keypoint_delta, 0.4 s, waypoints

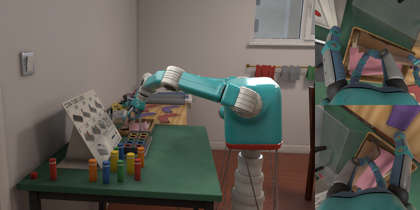R -134 386 1827, -41 91 5, 86 40 -33, 0, tips 0 -1 122, 75 0 122, 0 11 121, -75 0 122. L -140 388 1632, -44 89 14, -78 -45 44, 0, tips 0 9 123, 75 0 122, 0 -3 122, -75 0 122. Base. Camera 481, 0 19 98, 100 -1 0

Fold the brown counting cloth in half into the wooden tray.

R517516499512506499513504499t500519485i500500500m500473481r500500500 L515513500510507498511505498t500479485i500500500m500527477r500500500 B500500500
